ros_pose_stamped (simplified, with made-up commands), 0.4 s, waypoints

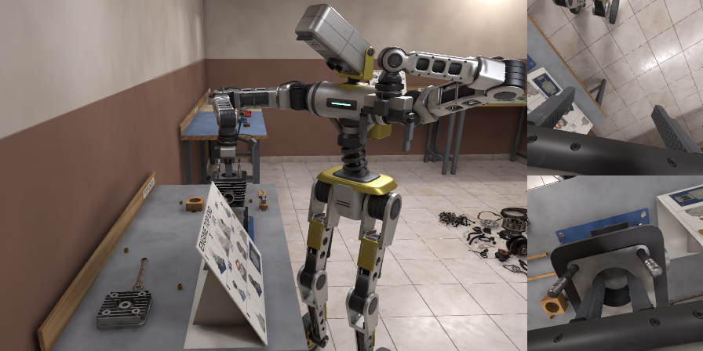R 412 -244 984, 0 0 -100, 71 70 0, 31. L 331 269 1182, 0 0 -100, 0 100 0, 110. Base. Camera 1298 727 1431, -70 -64 -32, -68 74 0
right_pose: {position: {x: 0.4122, y: -0.2436, z: 0.9838}, orientation: {x: -0.386, y: -0.923, z: -0.001, w: 0.001}}
right_gripper: {position: 0.0308}
left_pose: {position: {x: 0.3308, y: 0.2692, z: 1.1824}, orientation: {x: 0.000, y: -1.000, z: -0.001, w: 0.001}}
left_gripper: {position: 0.1100}
base: {forward: 0.0000, left: 0.0000, turn_left: 0.000}

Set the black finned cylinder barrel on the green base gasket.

right_pose: {position: {x: 0.4117, y: -0.2424, z: 0.9807}, orientation: {x: -0.386, y: -0.923, z: -0.005, w: 0.001}}
right_gripper: {position: 0.0367}
left_pose: {position: {x: 0.3300, y: 0.2699, z: 1.1825}, orientation: {x: 0.000, y: -1.000, z: -0.001, w: 0.000}}
base: {forward: -0.0001, left: 0.0000, turn_left: 0.000}
